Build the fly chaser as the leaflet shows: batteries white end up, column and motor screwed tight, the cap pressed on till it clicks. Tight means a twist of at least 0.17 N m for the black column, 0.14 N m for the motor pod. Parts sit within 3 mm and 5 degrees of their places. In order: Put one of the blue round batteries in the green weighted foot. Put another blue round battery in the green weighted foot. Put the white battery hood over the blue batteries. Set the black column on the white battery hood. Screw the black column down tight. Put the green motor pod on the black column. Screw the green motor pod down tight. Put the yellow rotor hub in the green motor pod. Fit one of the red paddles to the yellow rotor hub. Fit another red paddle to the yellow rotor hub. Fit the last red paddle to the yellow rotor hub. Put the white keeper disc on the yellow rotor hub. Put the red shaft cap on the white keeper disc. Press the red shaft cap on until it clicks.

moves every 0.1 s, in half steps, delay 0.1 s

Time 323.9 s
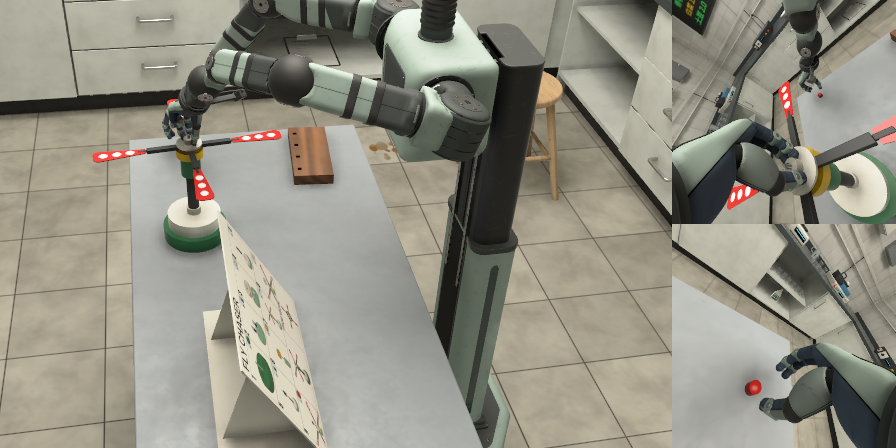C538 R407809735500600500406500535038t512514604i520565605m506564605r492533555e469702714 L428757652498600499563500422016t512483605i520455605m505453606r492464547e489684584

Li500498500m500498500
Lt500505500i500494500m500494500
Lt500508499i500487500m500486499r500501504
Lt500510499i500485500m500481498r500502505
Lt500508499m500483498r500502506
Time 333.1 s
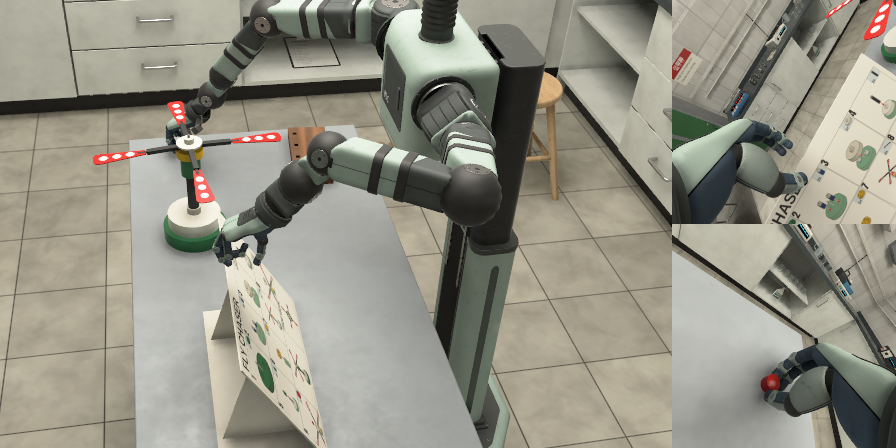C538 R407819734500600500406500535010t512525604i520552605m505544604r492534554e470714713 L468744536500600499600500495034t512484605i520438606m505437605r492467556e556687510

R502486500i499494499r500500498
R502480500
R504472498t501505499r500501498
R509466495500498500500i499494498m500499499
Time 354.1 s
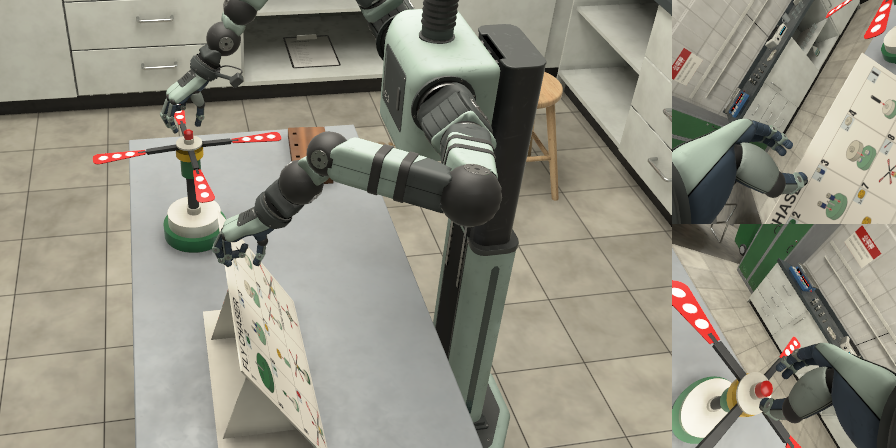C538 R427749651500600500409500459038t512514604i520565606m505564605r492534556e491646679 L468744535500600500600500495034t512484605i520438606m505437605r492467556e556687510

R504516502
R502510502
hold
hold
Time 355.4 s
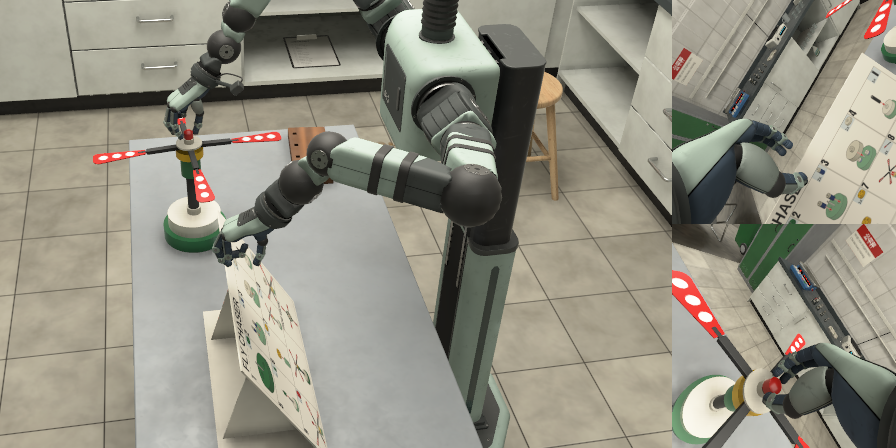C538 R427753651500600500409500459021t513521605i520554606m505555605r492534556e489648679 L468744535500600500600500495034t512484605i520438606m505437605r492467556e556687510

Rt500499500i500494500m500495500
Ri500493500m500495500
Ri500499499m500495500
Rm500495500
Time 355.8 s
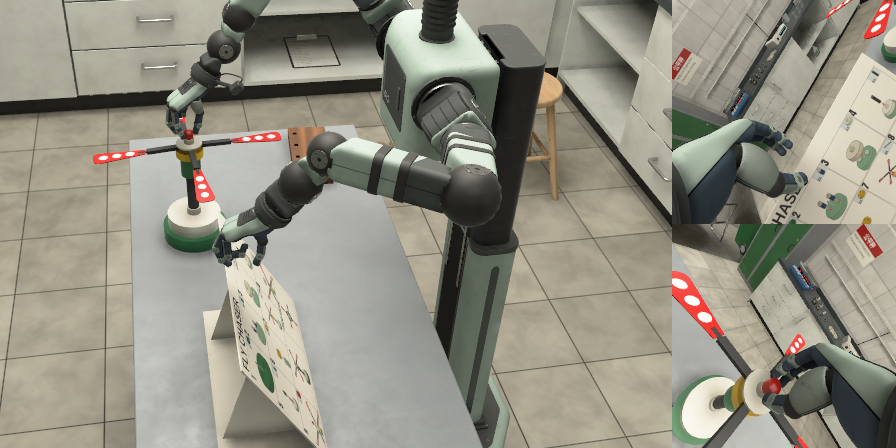C538 R427752651500600500409500459017t512520605i520549607m505549605r492534556e489648679 L468744535500600500600500495034t512484605i520438606m505437605r492467556e556687510

Rm500495500
Rt500504499i499497499m500499499
Rt501508499i499494499m500498498r500500499
Rt501512497i499492498m500496496r500500497
Rt501509498i499493498m500496497
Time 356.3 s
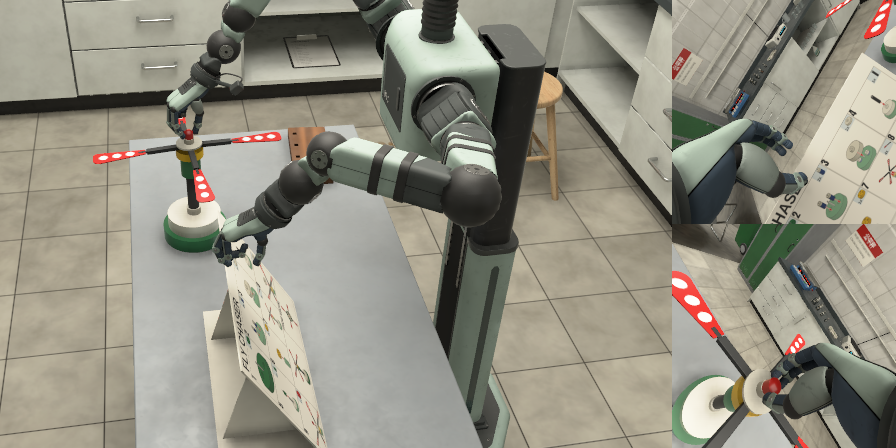C538 R427753651500600500409500459015t512521604i520549605m505547606r492534555e489648679 L468744535500600500600500495034t512484605i520438606m505437605r492467556e556687510

Ri499494498m500496498
Rr500500498
Rr500500498
hold
R504498502r500500498
R504496502
R504494502
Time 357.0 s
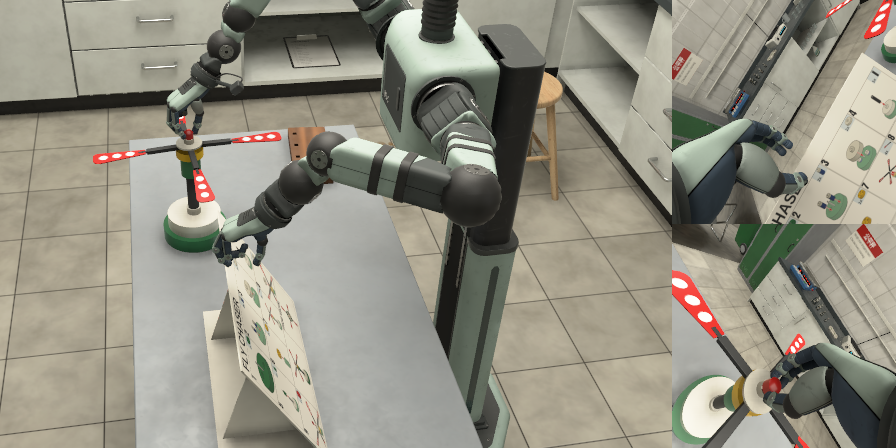C538 R427753651500600500409500459013t512522604i521549606m506547605r492534550e489648679 L468744535500600500600500495034t512484605i520438606m505437605r492467556e556687510

R504492502t501509498i498493498m499495498r500501498
Rt501510498
Rt501511497i498492497r500501498
Ri498491497
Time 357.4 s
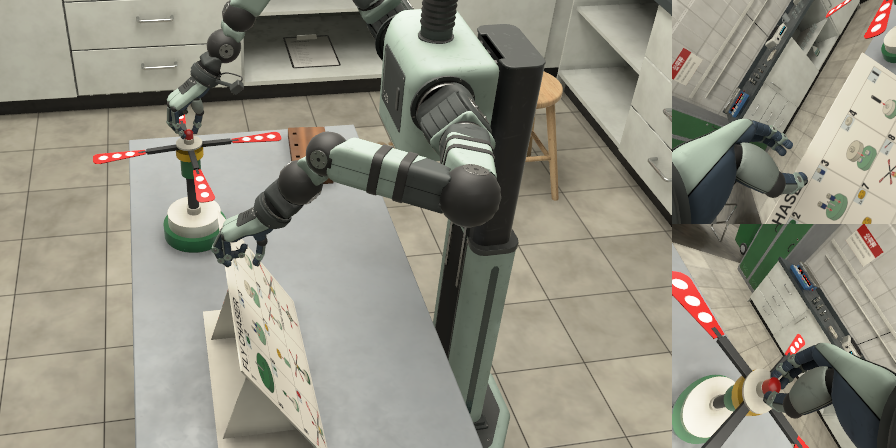C538 R427752651500600500409500459013t512523604i520549606m505547605r492535548e489648679 L468744535500600500600500495034t512484605i520438606m505437605r492467556e556687510

R502494502r500501499
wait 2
Rt501506499i499496499m500497499
Rt500501500i500501500m500501500r500499500
R502492502t500499500
Ri500501500m500501500
Rt500499500m500501500
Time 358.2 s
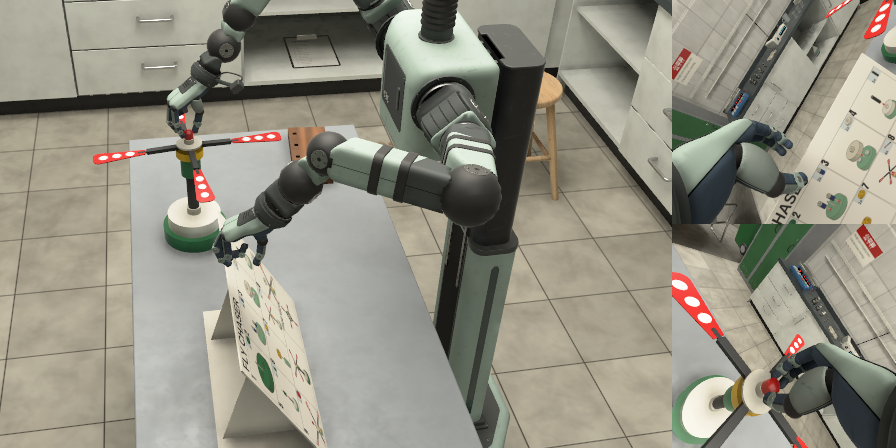C538 R427752651500600500409500459015t512521605i520551606m505548605r492535547e489648679 L468744536500600500600500495034t512484605i520438606m505437605r492467556e556687510

Rt500499500i500501500m500502500
Rt500496500i500505500m500505500r500500501
Rt500493500i500511499m500512500r500499504
R504500504m500512500r500499505
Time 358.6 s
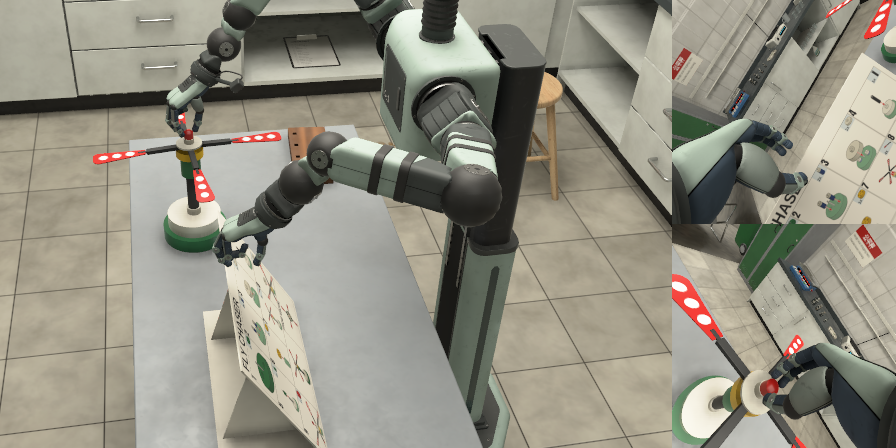C538 R427751651500600500409500459019t512520605i520552606m505550605r492535547e489647679 L468744535500600500600500495034t512484605i520438606m505437605r492467556e556687510

Rt501496500r500499505
Rt501500500r500500504
Rr500500503
Rt500503500r500500502
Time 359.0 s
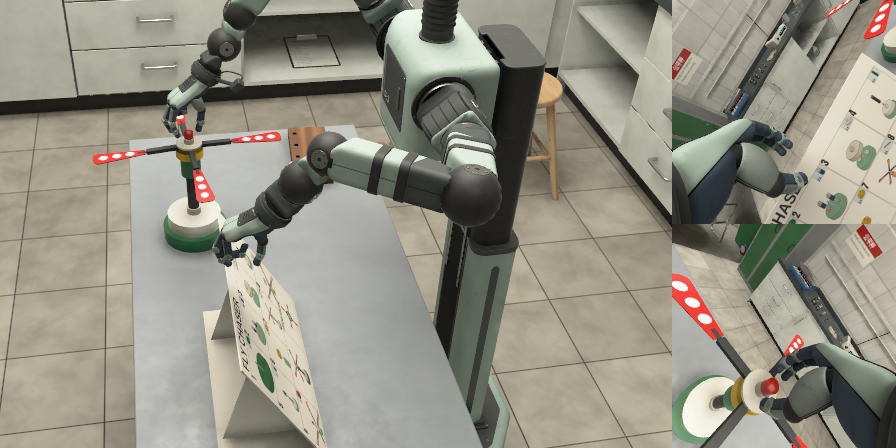C538 R427751651500600500409500459035t512514605i520562605m505562605r492534553e489647679 L468744535500600500600500495034t512484605i520438606m505437605r492467556e556687510

Rt500502500
R502496502r500500501
R502494502
R502488502
R502478502
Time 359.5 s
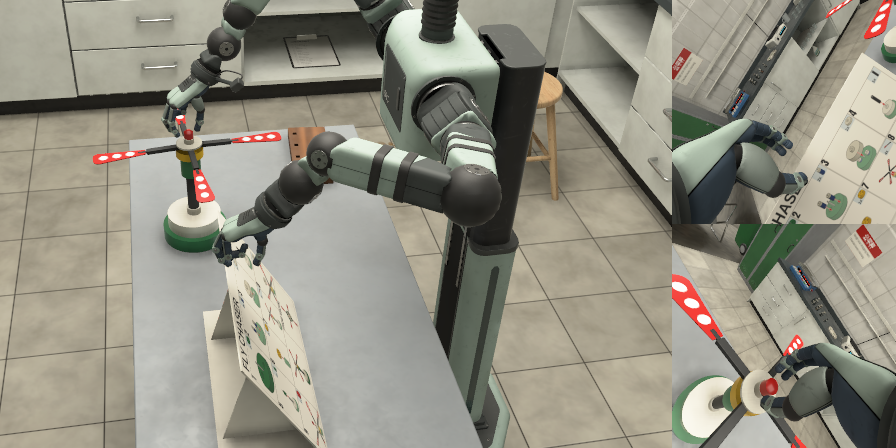C538 R427751651500600500409500459033t513517605i520562605m505562605r492534555e490647679 L468744535500600500600500495034t512484605i520438606m505437605r492467556e556687510

R504470504
R507464509
R516466520
R527470533
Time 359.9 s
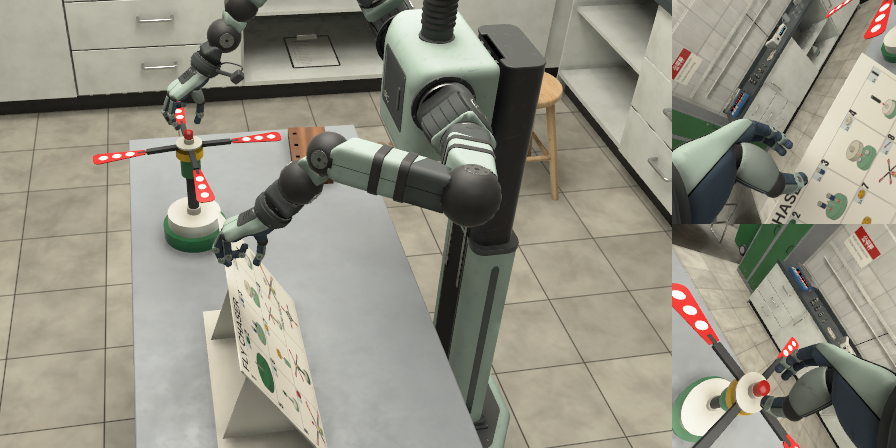C538 R428745652500600500409500459033t513517605i520562605m505562605r492534555e493644680 L468744535500600500600500495034t512484605i520438606m505437605r492467556e556687510

R540478550
R550484565
R558488574
R561492578
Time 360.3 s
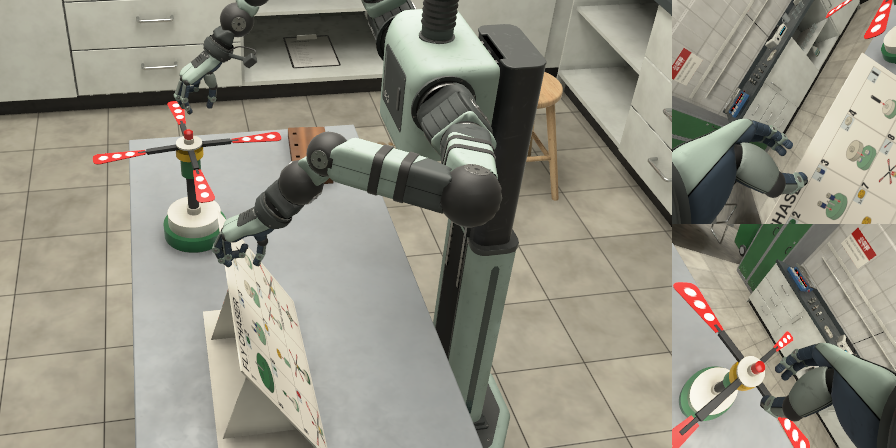C538 R435741661500600500409500459033t513517605i520562605m505562605r492534555e500639687 L468744535500600500600500495034t512484605i520438606m505437605r492467556e556687510

R558494572
R549496559
R536496543
R524498528
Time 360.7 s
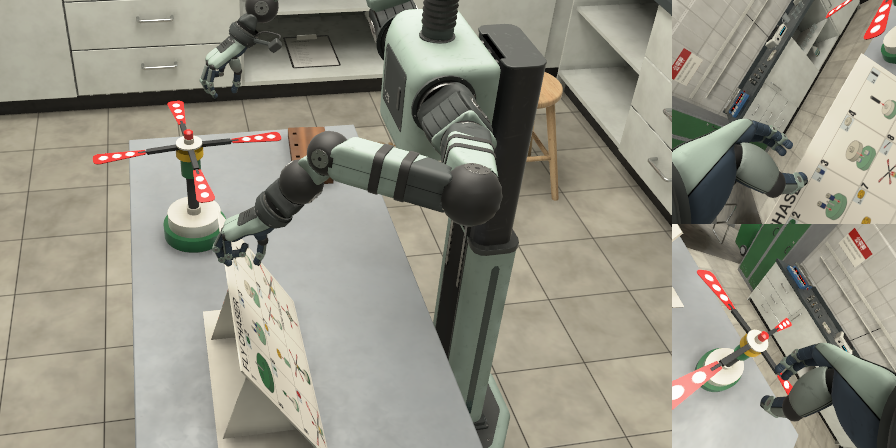C538 R445739674500600499409500459033t513517605i520562605m505562605r492534555e509636698 L468743536500600500600500495034t512484605i520438606m505437605r492467556e555687510

R515498515
hold
hold
R502500502
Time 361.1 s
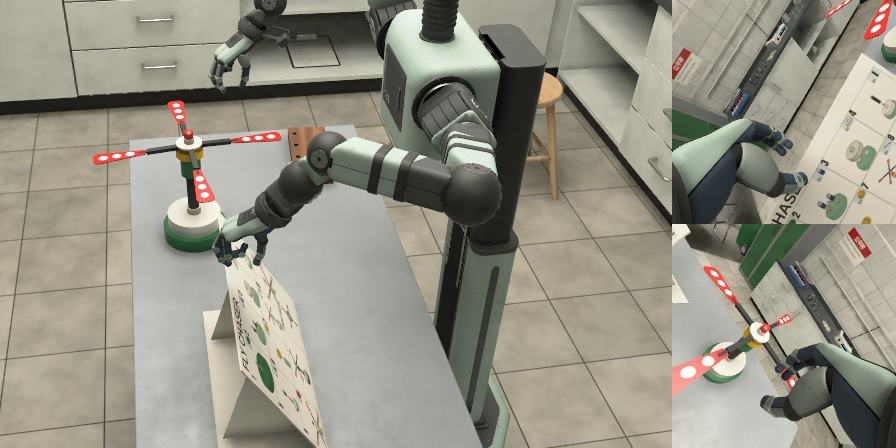C538 R450739679500600500409500459033t513517605i520562605m505562605r492534555e512635702 L468744536500600500600500495034t512484605i520438606m505437605r492467556e555687510

hold
hold
hold
hold
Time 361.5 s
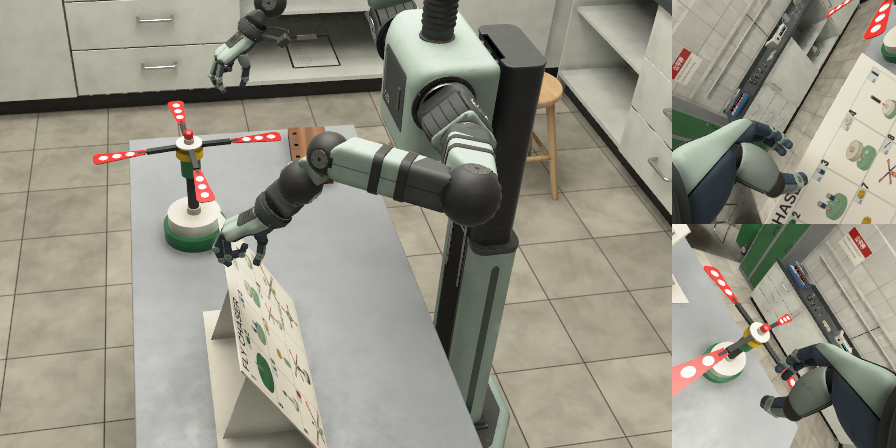C538 R450739679500600500409500459033t513517605i520562605m505562605r492534555e512635702 L468744536500600500600500495034t512484605i520438606m505437605r492467556e555687510

hold
hold
hold
hold
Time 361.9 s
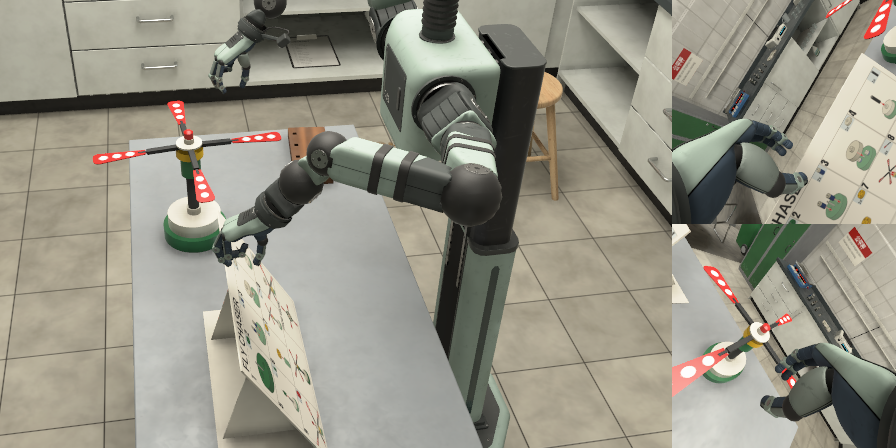C538 R450739679500600500409500459033t513517605i520562605m505562605r492534555e512635702 L468744536500600500600500495034t512484605i520438606m505437605r492467556e555687510

done
